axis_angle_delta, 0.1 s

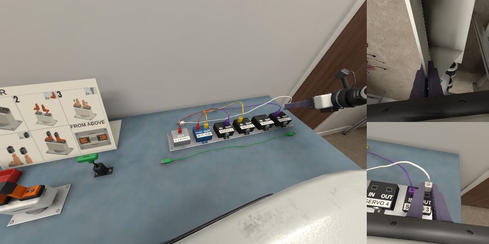R 414 -689 953, 69 -8 -72, -11 -99 0, 15. L 18 616 809, -21 -49 -85, 96 5 -27, 3. Base. Head -20 46. Camera 146 -28 1332, 65 -24 -72, -34 -94 0

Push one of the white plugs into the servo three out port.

right position: -0.2 -0.2 -1.3; rotation: 0.35 -0.68 -0.65 0.8; gripper: 0.0
left position: 0.0 0.0 0.1; rotation: -0.22 0.88 -0.41 0.1; gripper: 0.0
head: 0.1 -0.1
